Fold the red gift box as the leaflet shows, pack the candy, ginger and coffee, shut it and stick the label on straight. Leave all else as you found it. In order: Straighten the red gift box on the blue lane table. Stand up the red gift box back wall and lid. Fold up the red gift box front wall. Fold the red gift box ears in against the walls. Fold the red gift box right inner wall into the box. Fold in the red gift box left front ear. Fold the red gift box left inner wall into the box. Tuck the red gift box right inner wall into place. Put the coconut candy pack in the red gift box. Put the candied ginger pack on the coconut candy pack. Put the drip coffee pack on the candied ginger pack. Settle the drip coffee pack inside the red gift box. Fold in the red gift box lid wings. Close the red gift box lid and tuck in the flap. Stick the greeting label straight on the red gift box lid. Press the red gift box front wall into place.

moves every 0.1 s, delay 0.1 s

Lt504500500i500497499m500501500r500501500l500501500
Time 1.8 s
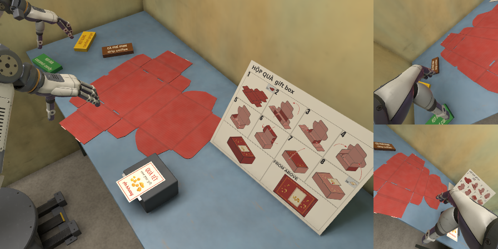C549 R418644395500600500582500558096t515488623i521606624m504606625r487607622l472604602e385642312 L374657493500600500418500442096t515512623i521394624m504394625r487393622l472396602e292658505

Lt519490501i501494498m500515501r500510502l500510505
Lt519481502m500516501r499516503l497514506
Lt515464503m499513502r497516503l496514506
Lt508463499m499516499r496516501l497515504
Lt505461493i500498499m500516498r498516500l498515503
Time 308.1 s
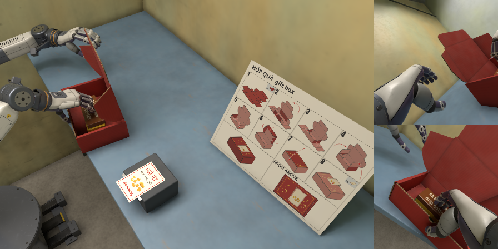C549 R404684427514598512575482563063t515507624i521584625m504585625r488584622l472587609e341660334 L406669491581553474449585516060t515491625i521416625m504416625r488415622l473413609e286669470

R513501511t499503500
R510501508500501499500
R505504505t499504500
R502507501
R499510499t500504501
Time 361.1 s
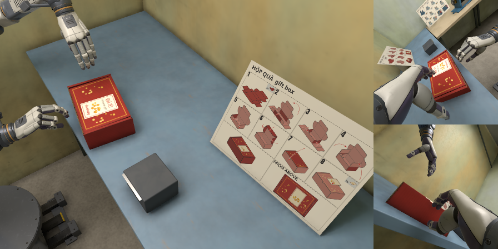C549 R389685419575556535551417523046t515517625i524577626m507578626r490540566l479539559e314670320 L403654464500600500446500584096t515512623i521394624m504394625r487393622l473397603e319638496

R506473467499499501500t500477498m500524499e505488465
R508474468499498502500t500487498i500509499
R509473467i500504499
R508475469500499501500
R505484480500499501500
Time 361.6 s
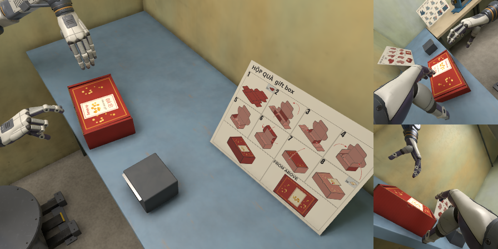C549 R392672403573558536552419526096t515488623i524604625m507606625r490540566l479539559e316664302 L403654463500600500446500584096t515512623i521394624m504394625r487393622l473397603e319638497

R502493492
hold
hold
hold
hold
hold
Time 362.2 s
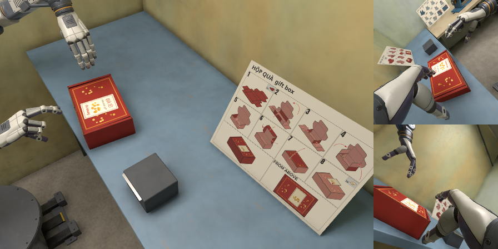C549 R393669400572559537553419526096t515488623i524606624m507607625r490540566l479539559e316661297 L403654464500600500446500584096t515512623i521394624m504394625r487393622l473397603e319638496

hold
hold
hold
hold
hold
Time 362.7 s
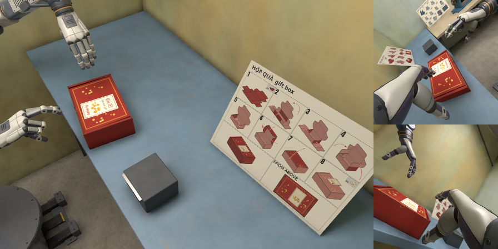C549 R393669400572559537553419526096t515488623i524606624m507607625r490540566l479539559e316661297 L403654463500600500446500584096t515512623i521394624m504394625r487393622l473397603e319638496

hold
hold
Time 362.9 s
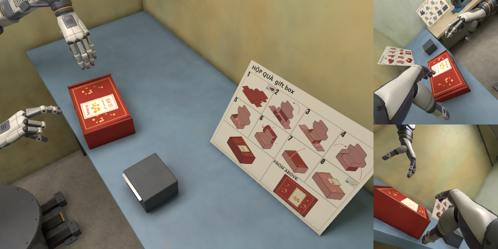C549 R393669400572559537553419526096t515488623i524606624m507607625r490540566l479539559e316661297 L403654463500600500446500584096t515512623i521394624m504394625r487393622l473397603e319638496

hold
hold
hold
hold
hold
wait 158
done
